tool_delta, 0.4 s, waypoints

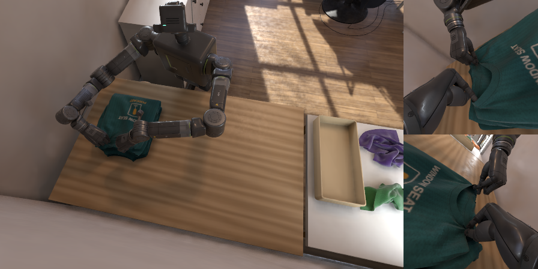R -501 989 403, 5 100 -3, 86 -6 -50, 0, tips 15 38 126, 17 52 126, 6 45 63, -10 43 56, -22 42 51. L -373 963 365, -5 100 0, 100 5 6, 0, tips 8 -55 119, 20 -32 117, 6 -47 66, -10 -43 56, -22 -42 51. Base. Camera 1070, -1 92 40, 100 1 0

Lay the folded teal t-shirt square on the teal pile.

R498502489500500499500t501515495i502488496m500500500r500500500l501499501 L500501501501500499500t511478488i504515489m500501498r500500500l501501501 B500500500
